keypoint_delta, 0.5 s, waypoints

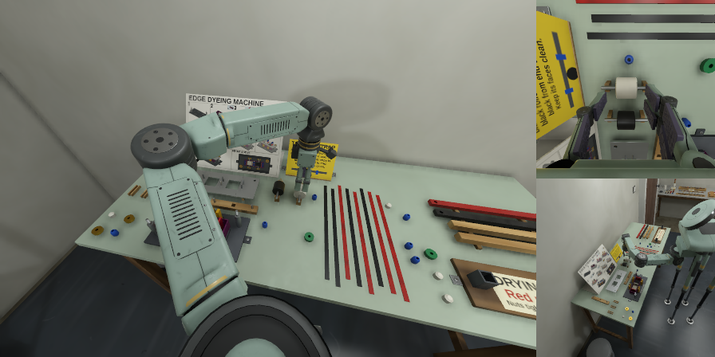R 121 465 472, 0 100 0, -20 0 -98, 60. Base. Camera 552, 0 70 72, 100 0 0

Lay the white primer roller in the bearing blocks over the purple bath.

R499531499500500500500500500 B500500500
